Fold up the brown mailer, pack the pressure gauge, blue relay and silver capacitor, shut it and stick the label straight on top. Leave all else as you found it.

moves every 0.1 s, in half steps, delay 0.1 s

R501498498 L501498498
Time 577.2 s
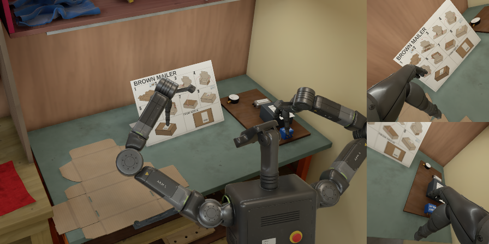C536 R612770626500600500475500597096t515488623i521606624m504606625r487607622l472604602e690752592 L487754615500600500525500403096t515512623i521394624m504394625r487393622l472396602e460750535

R501500498
L501500498
Re501494498 Le500496497
Re503490495 Le499490494
R501498498e505486493 L501498498e499486492
Re505484493 Le499486492
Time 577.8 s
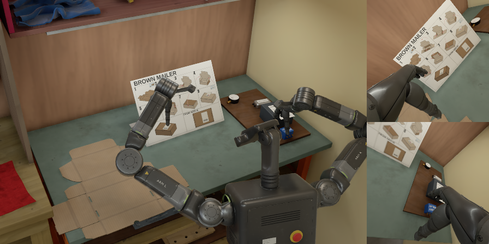C536 R612770626500600500475500597096t515488623i521606624m504606625r487607622l472604602e691751592 L487754615500600500525500403096t515512623i521394624m504394625r487393622l472396602e460749534

Re506482492 Le498482489
Re506478492 Le498480486
Re507476490 Le498478486
R501500498e508474489 Le499474484
R501502498e508472489 Le499472484
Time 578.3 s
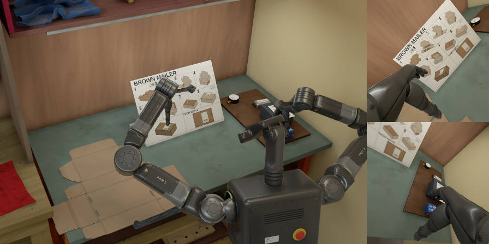C536 R612770627500600500475500597096t515488623i521606624m504606625r487607622l472604602e692746589 L487754615500600500525500403096t515512623i521394624m504394625r487393622l472396602e459744531

Re506468487 Le499470484
Re506466487 L501500498e500468483
Re505466489 Le500468483
Re505464489 Le500464483
Re504460488 Le500462483
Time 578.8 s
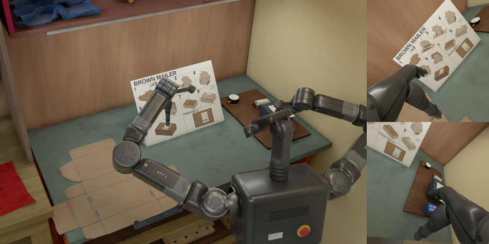C536 R612770627500600500475500597096t515488623i521606624m504606625r487607622l472604602e694739586 L487755615500600500525500403096t515512623i521394624m504394625r487393622l472396602e459737527

Re504460488 Le501460484
Re502462490 Le502462487
Re501464491 Le502462487
Re501464491 Le501464488
Re500462493 Le501464488
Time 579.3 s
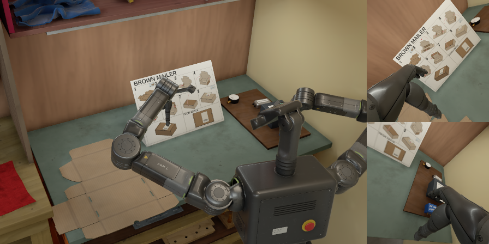C536 R612770627500600500475500597096t515488623i521606624m504606625r487607622l472604602e695729583 L487755615500600500525500403096t515512623i521394624m504394625r487393622l472396602e459727523

Re500462493 Le502462490
Re499464494 Le502464490
R501498498e498468496 Le503468492
Re500474497 L501496498e502474494
R501496498e500476497 Le501474496
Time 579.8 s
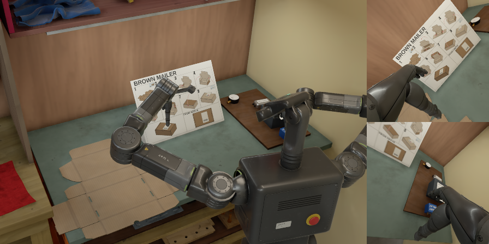C536 R612770627500600500475500597096t515488623i521606624m504606625r487607622l472604602e695720581 L487755615500600500525500403096t515512623i521394624m504394625r487393622l472396602e460718521

Re500470497 Le502468494
Re497466498 Le502466494
Re497468498 Le501468496
Re496470499 Le501468496
R500496497e497474500 Le502470497
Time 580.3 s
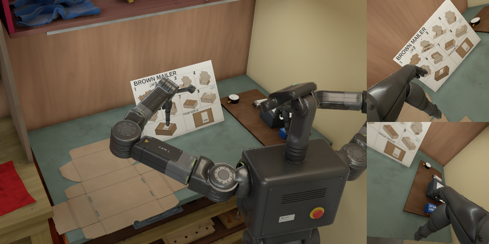C536 R612770626500600500475500597096t515488623i521606624m504606625r487607622l472604602e694713581 L487755615500600500525500403096t515512623i521394624m504394625r487393622l472396602e460711519

Re497480500 L500498497e501476498
Le501480498
Re498484499 Le500486500
L502496497
Re498488499 Le500490500
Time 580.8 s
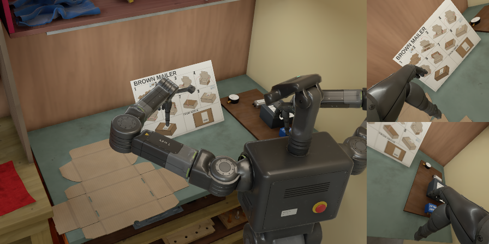C536 R612770626500600500475500597096t515488623i521606624m504606625r487607622l472604602e693708581 L487755615500600500525500403096t515512623i521394624m504394625r487393622l472396602e460705519

R501496498
hold
hold
hold
hold
B500501503
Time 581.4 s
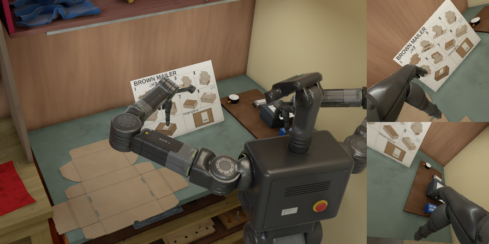C536 R612770626500600500475500597096t515488623i521606624m504606625r487607622l472604602e693706581 L487755615500600500525500403096t515512623i521394624m504394625r487393622l472396602e460704519

B499504511
B499508524
B498512538
B497517550
B496520559
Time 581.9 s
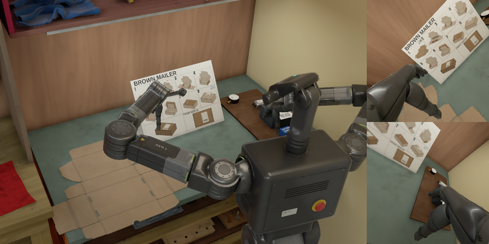C536 R597770626500600500467500594096t515488623i521606624m504606625r487607622l472604602e685706586 L474754605500600500533500406096t515512623i521394624m504394625r487393622l472396602e456704509

B496523567
B495524571
B494525575
B494524574
B495523571
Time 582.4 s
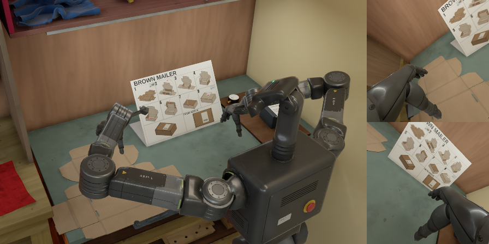C536 R552770617500600500443500582096t515488623i521606624m504606625r487607622l472604602e649706601 L439755564500600500557500418096t515512623i521394624m504394625r487393622l472396602e447704469

B496522566
B496519559
B497516548
B498512536
B499508524
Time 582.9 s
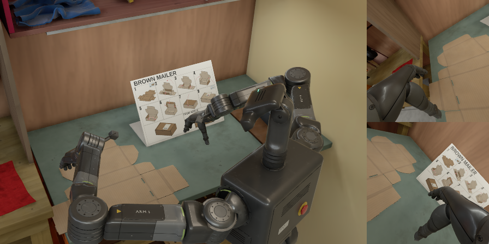C536 R518769600500600500427500568096t515488623i521606624m504606625r487607622l472604602e614706606 L419754523500600500573500432096t515512623i521394624m504394625r487393622l472396602e449704431

B499503511
hold
hold
hold
hold
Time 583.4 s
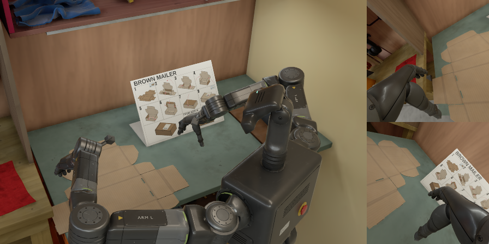C536 R514770598500600500425500566096t515488623i521606624m504606625r487607622l472604602e607706606 L417754518500600500575500434096t515512623i521394624m504394625r487393622l472396602e450704424

hold
Le498512499
Le496528499
Le493544500
Le496552502
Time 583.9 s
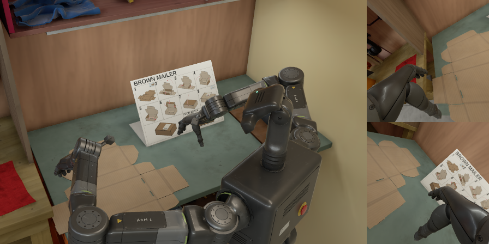C536 R514769598500600500425500566096t515488623i521606624m504606625r487607622l472604602e607706606 L417754518500600500575500434096t515512623i521394624m504394625r487393622l472396602e450706424

Le496552502
Le497554505
L503496500e498554510
Le499554512
Le501552513
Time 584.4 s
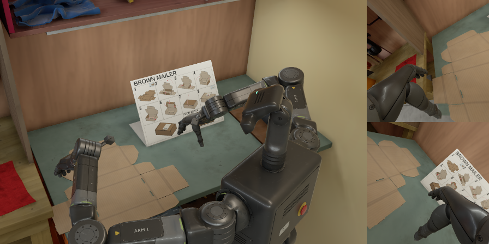C536 R514770598500600500425500566096t515488623i521606624m504606625r487607622l472604602e607707606 L417754518500600500575500434096t515512623i521394624m504394625r487393622l472396602e449719425

Le502554514
Le503556519
Le506558523
Le508558527
Le510558531
